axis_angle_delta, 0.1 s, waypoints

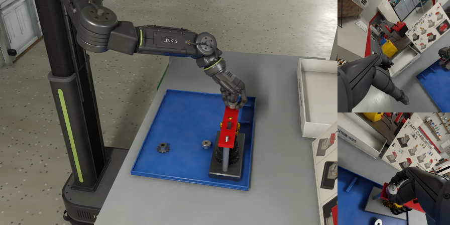R 597 -337 149, 1 1 -100, 96 -27 0, 19, tips 8 24 104, 21 55 105, 5 57 105, -8 35 47, -18 35 43. L 501 -101 486, 0 0 -100, -100 0 0, 81, tips 13 10 103, 18 -89 104, 3 -90 105, -11 -90 102, -24 -88 86. Base. Camera 643 -1302 797, -20 79 -58, 98 22 -4

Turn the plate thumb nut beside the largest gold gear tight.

right position: -0.1 -0.2 0.1; rotation: -0.03 0.01 -1.00 6.6; gripper: 0.6; thumb: 0.9 2.3 -0.8; index: -0.3 -0.9 -0.3; middle: 0.0 -1.2 -0.5; ring: 0.0 0.0 0.0; little: 0.0 0.0 0.0
left position: 0.0 -0.1 0.0; rotation: -0.27 -0.96 0.08 0.1
base: 0.0 0.0 0.0
